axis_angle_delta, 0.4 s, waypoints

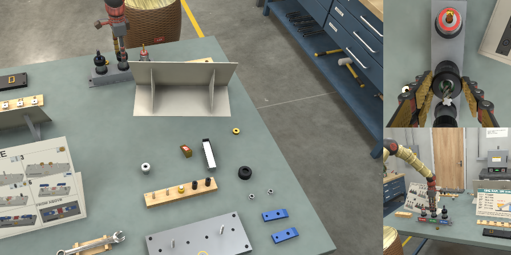R 503 -267 130, 0 0 -100, 100 1 0, 48. Base. Camera 1791 -471 1146, -59 26 -76, 36 93 4

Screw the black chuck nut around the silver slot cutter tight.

position: 0.0 0.0 0.0; rotation: 0.01 -0.01 -1.00 54.0; gripper: 3.6
base: 0.0 0.0 0.0
